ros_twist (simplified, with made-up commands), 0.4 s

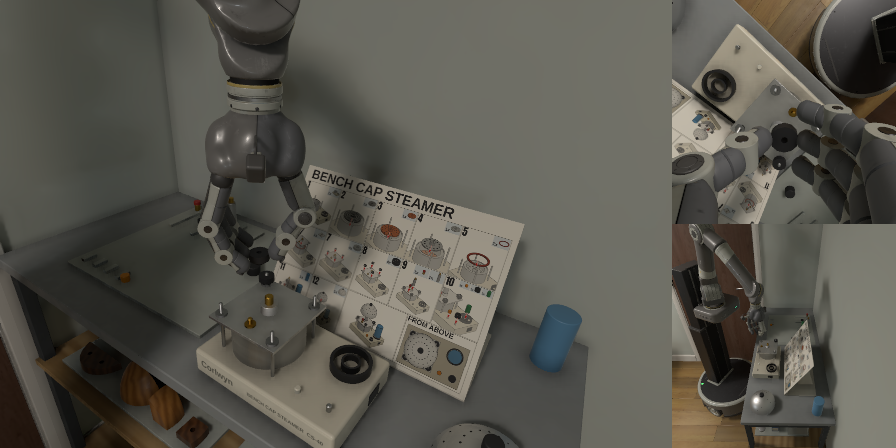R 464 -79 1069, 0 -1 -100, -90 44 -1, 23, tips 0 -24 176, 30 20 178, 0 22 179, -30 20 178. Base. Camera 282 -511 1342, 51 73 -45, 84 -54 7

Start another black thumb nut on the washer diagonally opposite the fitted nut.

twist: {linear: {x: 0.010, y: -0.028, z: -0.037}, angular: {x: 0.00, y: 0.01, z: 0.12}}
gripper: {position: 0.007}
thumb: {thumb_x: 0.000, thumb_y: 0.000, thumb_z: 0.000}
index: {index_x: 0.000, index_y: 0.000, index_z: 0.000}
middle: {middle_x: 0.000, middle_y: 0.000, middle_z: 0.000}
ring: {ring_x: 0.000, ring_y: 0.000, ring_z: 0.000}
cmd_vel: {linear: {x: 0.000, y: 0.000}, angular: {z: 0.000}}
